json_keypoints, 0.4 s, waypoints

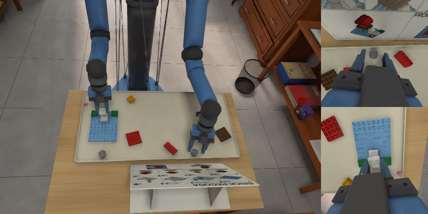R 462 -195 74, 28 2 -96, 8 -100 0, 31. L 662 229 57, 39 -8 -92, -21 -98 0, 52. Base. Camera 986 -70 949, -52 14 -84, 8 99 12
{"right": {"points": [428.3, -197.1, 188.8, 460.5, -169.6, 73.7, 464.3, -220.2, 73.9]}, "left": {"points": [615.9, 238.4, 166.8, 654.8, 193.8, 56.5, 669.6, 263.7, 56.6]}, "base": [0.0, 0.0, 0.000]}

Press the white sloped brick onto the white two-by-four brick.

{"right": {"points": [442.5, -190.9, 175.4, 478.2, -180.5, 60.8, 477.9, -201.5, 60.7]}, "left": {"points": [616.0, 238.4, 166.8, 654.8, 193.8, 56.4, 669.6, 263.7, 56.5]}, "base": [0.0, -0.1, 0.000]}
